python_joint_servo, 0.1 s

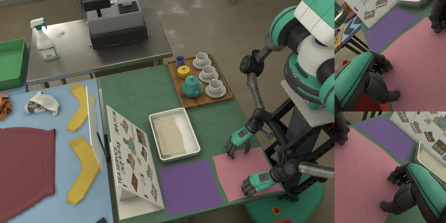R joints 25 22 -76 111 -9 -78 77, 327 56 16, 2 10 -99, 100 9 3, 53, tips 14 13 124, 21 81 125, 4 81 125, -13 82 122, -27 84 109. L joints -22 65 -21 126 10 -38 55, 331 237 16, 4 -9 -100, -99 15 -6, 55, tips 14 -12 124, 21 -81 125, 4 -81 125, -12 -82 121, -27 -84 109. Torso joints 342. Base. Camera 759 861 1282, -10 -67 -73, -97 22 -7
right.servo_j([0.434, 0.392, -1.328, 1.931, -0.150, -1.355, 1.344])
right.gripper.move(0.053)
right.move_thumb(0.014, 0.013, 0.124)
right.move_index(0.021, 0.081, 0.125)
right.move_middle(0.004, 0.081, 0.125)
right.move_ring(-0.013, 0.082, 0.122)
right.move_little(-0.027, 0.084, 0.109)
left.servo_j([-0.388, 1.131, -0.370, 2.196, 0.176, -0.670, 0.963])
left.gripper.move(0.055)
left.move_thumb(0.014, -0.012, 0.124)
left.move_index(0.021, -0.081, 0.125)
left.move_middle(0.004, -0.081, 0.125)
left.move_ring(-0.012, -0.082, 0.121)
left.move_little(-0.027, -0.084, 0.109)
torso.move(0.342)
base.move(0.000, 0.000, 0.000)

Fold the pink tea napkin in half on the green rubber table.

right.servo_j([0.432, 0.390, -1.333, 1.922, -0.162, -1.349, 1.350])
right.gripper.move(0.054)
right.move_thumb(0.016, 0.012, 0.124)
right.move_middle(0.004, 0.082, 0.125)
right.move_little(-0.027, 0.083, 0.109)
left.servo_j([-0.393, 1.121, -0.371, 2.187, 0.163, -0.661, 0.966])
left.gripper.move(0.053)
left.move_thumb(0.018, -0.014, 0.125)
left.move_index(0.021, -0.082, 0.125)
left.move_little(-0.028, -0.083, 0.109)
